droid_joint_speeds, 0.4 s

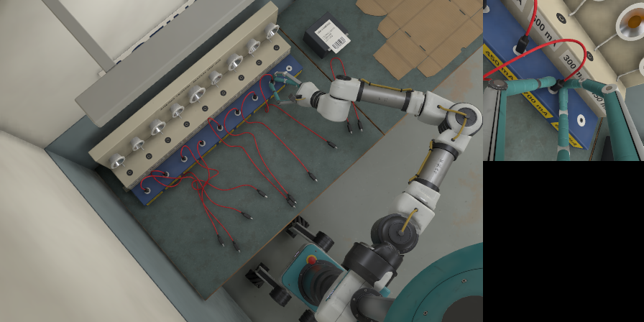R joints 95 89 -95 112 -133 34 -58, 659 -437 70, 83 -1 -55, 14 -96 23, 10, tips 0 -21 196, 6 3 200, -6 3 199. Torso joints 230. Base. Camera 381 68 1525, 12 -13 -98, -76 -64 0

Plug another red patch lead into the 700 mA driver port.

[0.05, 0.10, 0.06, 0.00, 0.46, 0.10, -0.33, 0.96, 0.000, 0.000, 0.000, -0.007, 0.006, -0.004, 0.000, 0.000, 0.000, 0.000, 0.000, 0.000, 0.000]
